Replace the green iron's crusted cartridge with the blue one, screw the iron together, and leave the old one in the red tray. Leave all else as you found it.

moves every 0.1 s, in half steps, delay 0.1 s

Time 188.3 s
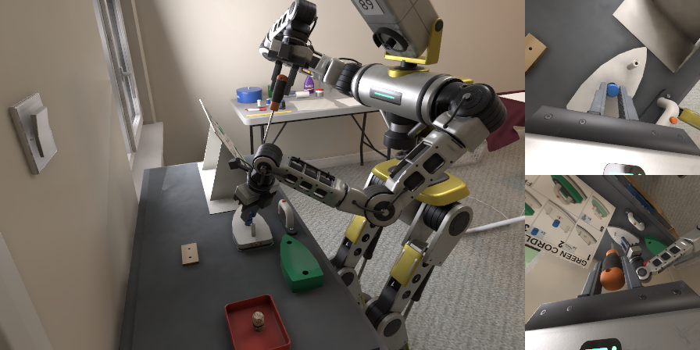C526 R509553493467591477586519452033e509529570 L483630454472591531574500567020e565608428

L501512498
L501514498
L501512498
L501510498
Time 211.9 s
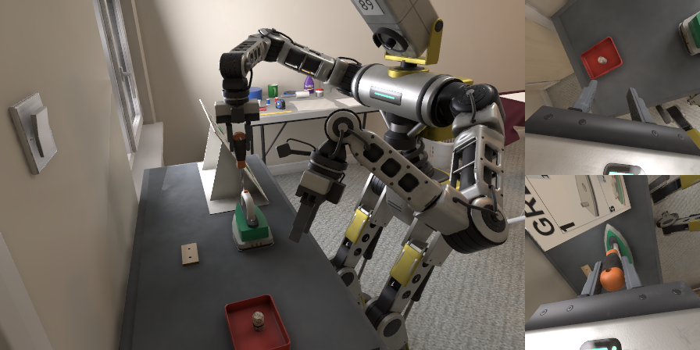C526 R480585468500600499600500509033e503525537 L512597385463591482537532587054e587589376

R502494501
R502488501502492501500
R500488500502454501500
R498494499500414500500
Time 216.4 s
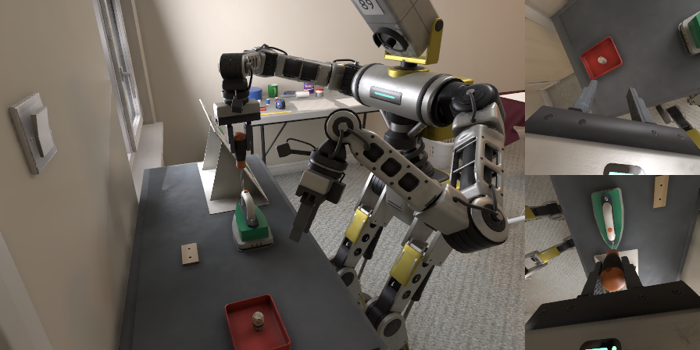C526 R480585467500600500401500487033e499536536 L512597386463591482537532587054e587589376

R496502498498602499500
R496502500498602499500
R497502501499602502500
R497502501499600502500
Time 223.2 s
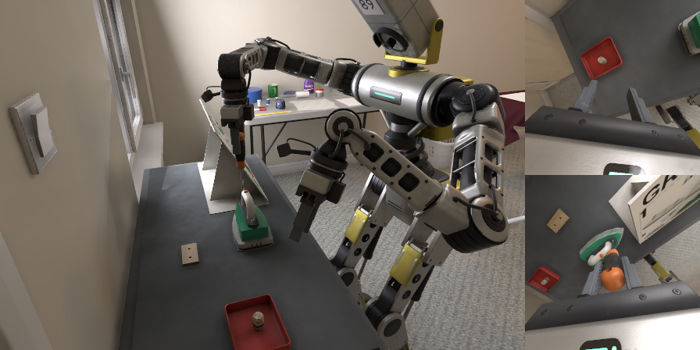C526 R480585468500600500543500590033e500531537 L512597386463591482537532587054e587589376

R501502503502610501500
R501502503502608501500
R503502503502608501500
R503502503502602501500e509478500
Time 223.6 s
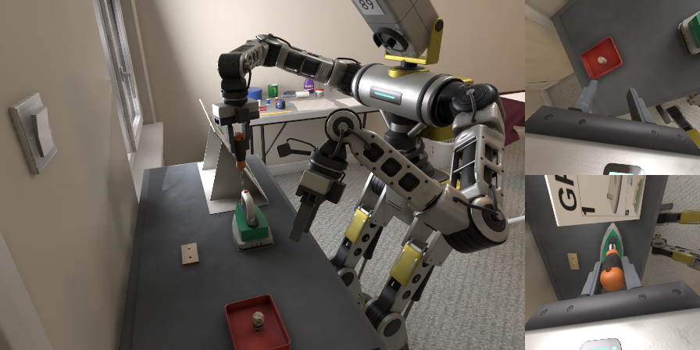C526 R480585468500600499596500530033e501528537 L512597386463591482537532587054e587589376

R501502503502564501500
hold
hold
hold
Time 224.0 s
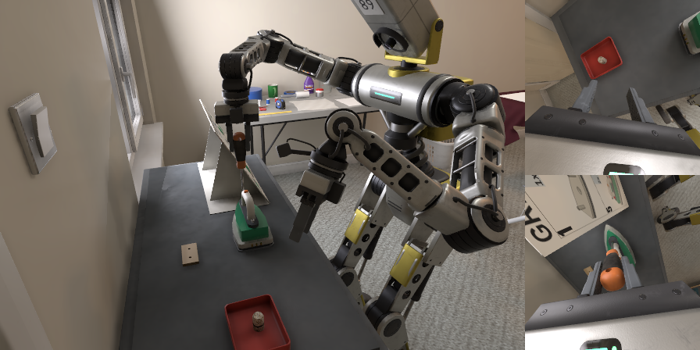C526 R480585468500600499600500502033e502526537 L512597385463591482537532587054e587589376

R499494502
R499488502502492501500
R497488501502456501500
R499494497500414500500
R497498497500396500500
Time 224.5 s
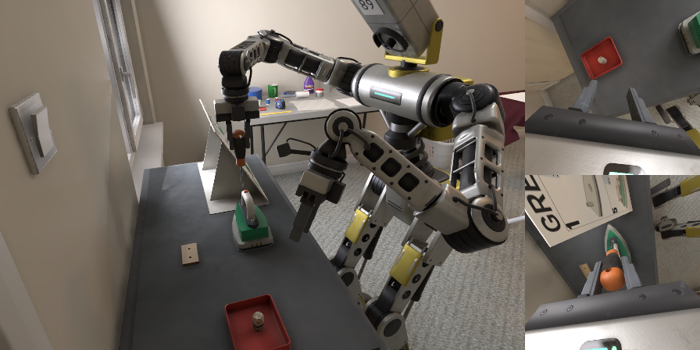C526 R480583468500600500594500535033e502527537 L512597386463591482537532587054e587589376

R496500498500394500500
R498500499500394500500
R499500497498392499500
R497498497500392500500
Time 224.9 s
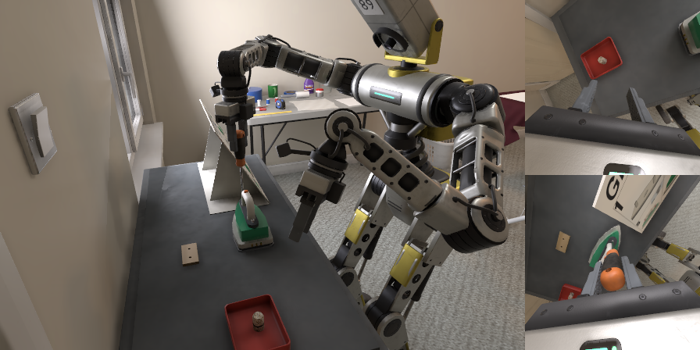C526 R479583468500600500539500592033e501530537 L511597386463591482537532587054e587589376

R500500496500394500500
R502500496500394500500
R502500496500392500500e498506499
R502500496498392499500
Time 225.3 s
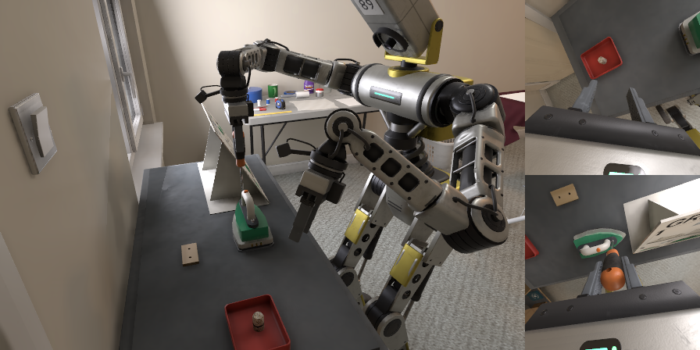C526 R479583467500600500460500592033e500533536 L511597386463591482537532587054e587589376

R502500496498394499500
R503500499500394500500
R503500499500392500500
R503498499500392500500
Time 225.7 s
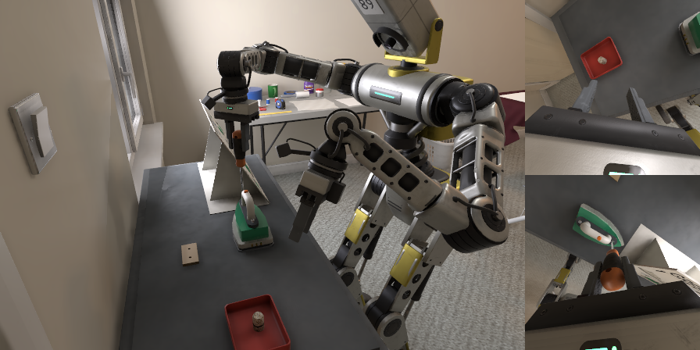C526 R480583467500600500406500534033e499535536 L511597386463591482537532587054e587589376

R504500500500394500500
R504500500500394500500
R502500501498392499500e499502502
R504500502500392500500
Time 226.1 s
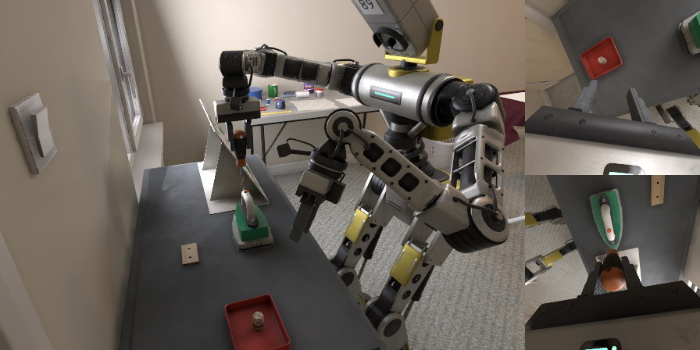C526 R481583467500600500411500455033e499537536 L511597386463591482537532587054e587589376

R504498502500394500500
R503500503500394500500
R500500504500392500500
R500500504500392500500
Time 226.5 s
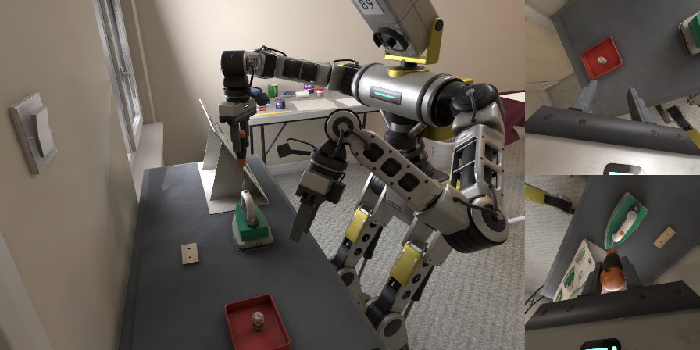C526 R481583467500600500471500404033e498539537 L511597386463591482537532587054e587589376

R501500503500400500500
R499506502500438500500
R500512500500484500500
R501510498500534500500
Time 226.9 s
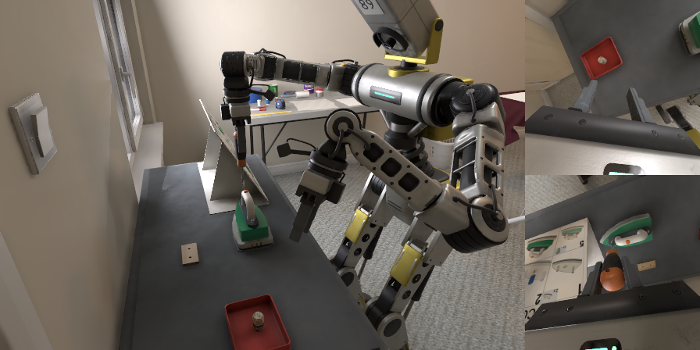C526 R481585468499600500517500402033e498541537 L511597386463591482537532587054e587589376

R501504498501572498500
R502502496501594498500e503488497
R502502496501604498500
R499502497499608497500
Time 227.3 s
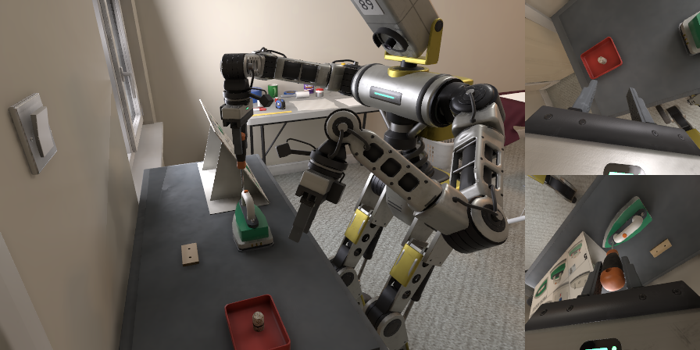C526 R481585467499600500454500411033e498539536 L512597386463591482537532587054e587589376

R499502497498608499500
R499502497498608499500
R497502497498608499500
R497502497498608499500
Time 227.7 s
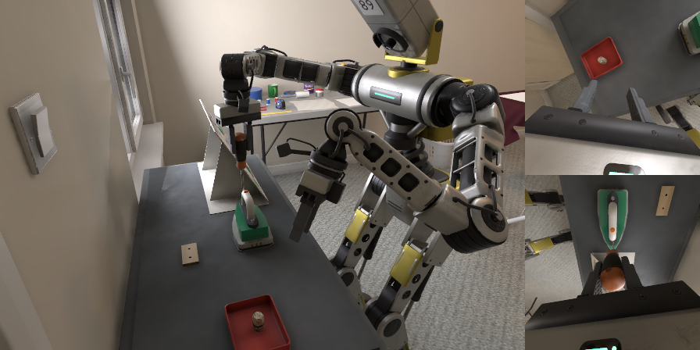C526 R480585467500600500404500474033e498538536 L512597386463591482537532587054e587589376

R497502497500608500500
R496502498498610499500e503488503
R496502500497610501500
R497502501497608501500
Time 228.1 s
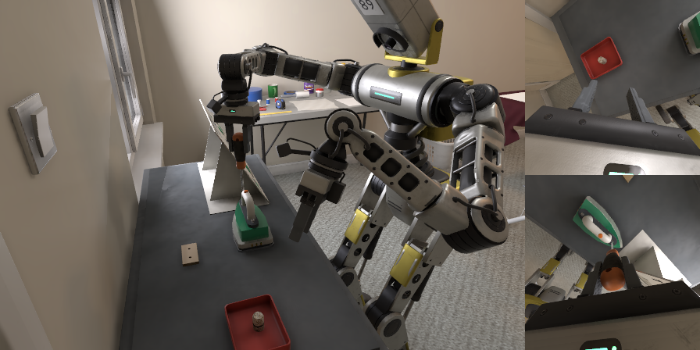C526 R480585467500600500415500553033e499535536 L512597386463591482537532587054e587589376

R497502501499608502500
R497502501500610500500
R497502503500610500500
R497502503499608502500
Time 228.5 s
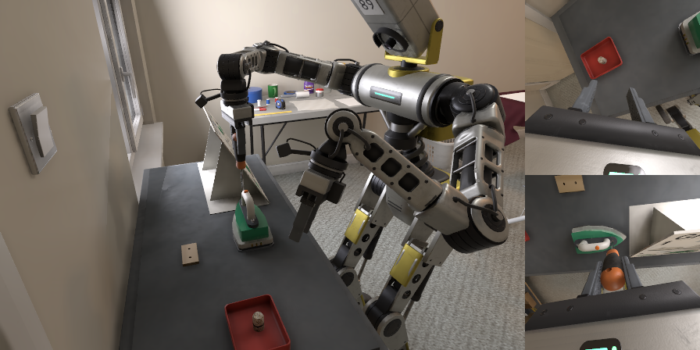C526 R480585467500600500482500598033e499534536 L512597386463591482537532587054e587589376

R498502504499608502500e505482504
R499502502500610500500
R499502502502610501500
R501502503502608501500
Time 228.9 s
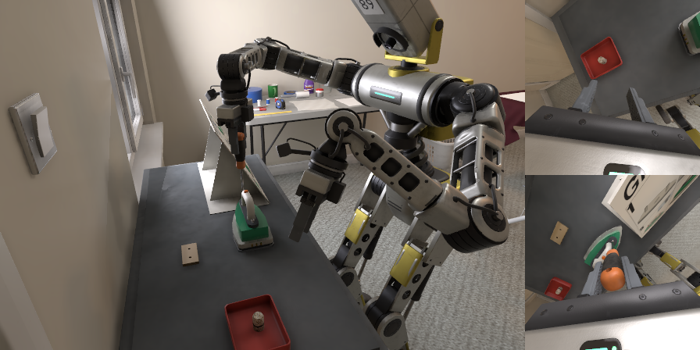C526 R480585468501600500560500580033e500531537 L512597386463591482537532587054e587589376

R503502503501608503500
R503502503502608501500
R501502503500602500500
R502502501502564501500
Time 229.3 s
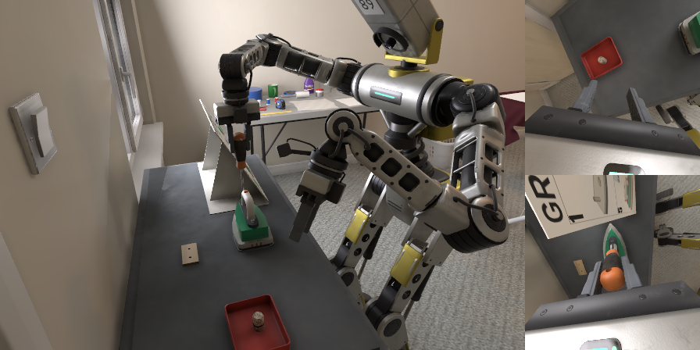C526 R480585468500600499599500512033e501528538 L512597385463591482537532587054e587589376

R500502500502522501500
hold
hold
R499494502
R499488502500492500500
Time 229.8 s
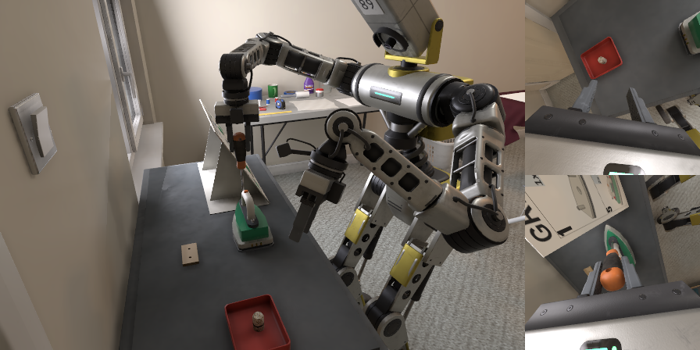C526 R480585468500600499600500502033e502527537 L512597386463591482537532587054e587589376

R497488501500454500500
R496494498500414500500
R496498498500396500500
R499500497500394500500e497508497
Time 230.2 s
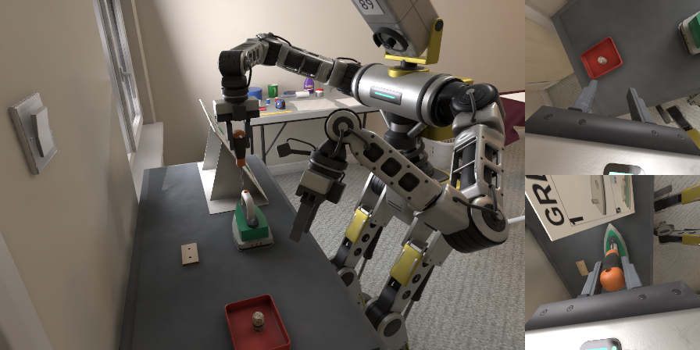C526 R480583468500600500590500544033e501529537 L511597386463591482537532587054e587589376

R499500497500394500500
R499500497499392502500
R497500497499392502500
R500498496500394500500
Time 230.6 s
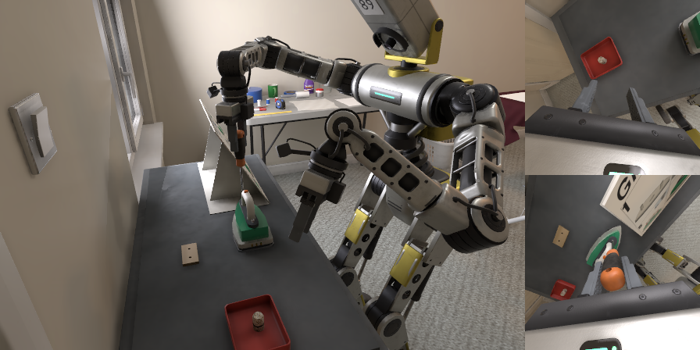C526 R479583468500600500529500596033e500532537 L511597385463591482537532587054e587589376

R502500496500394500500
R502500496500392500500
R502500496500392500500
R502500496500394500500
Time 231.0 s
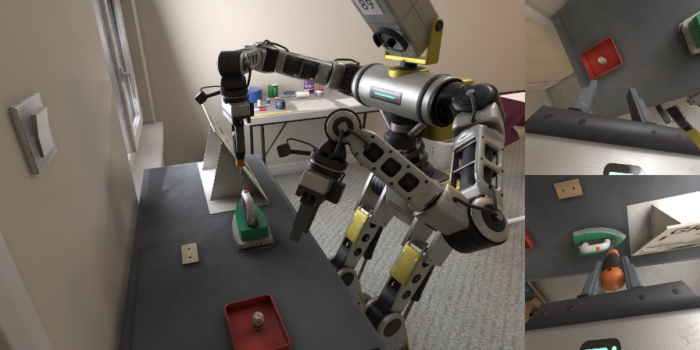C526 R480583467500600500451500587033e499535536 L511597386463591482537532587054e587589376

R501500498500394500500e500502500
R503500499500392500500
R505498498500392500500
R504500500500392500500
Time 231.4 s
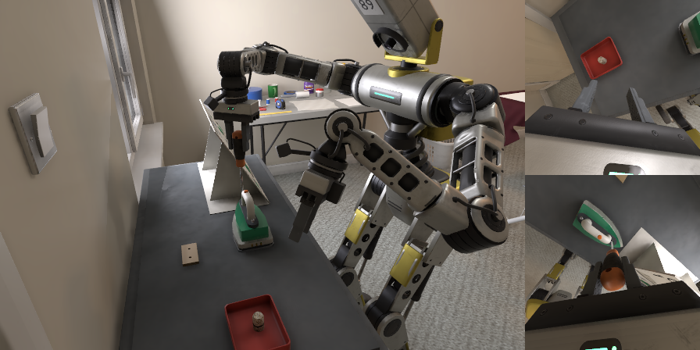C526 R480583466499600500403499524033e499536536 L512597386463591482537532587054e587589376

R504500502500394500500
R504500502500394500500
R504500502501392498500
R501500503501392498500
